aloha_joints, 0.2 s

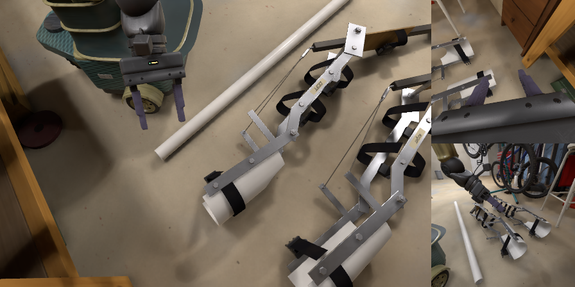R joints 74 40 11 133 19 -42 146, 246 -479 429, 17 -72 -67, -85 -46 28, 64. Torso joints 196. Camera 434 -731 871, -15 42 -89, 99 13 -11
[1.291, 0.692, 0.188, 2.330, 0.335, -0.739, 2.549, 0.58, 0.196]

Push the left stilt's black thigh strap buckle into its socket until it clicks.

[1.357, 0.808, 0.240, 2.317, 0.203, -0.735, 2.581, 0.58, 0.196]
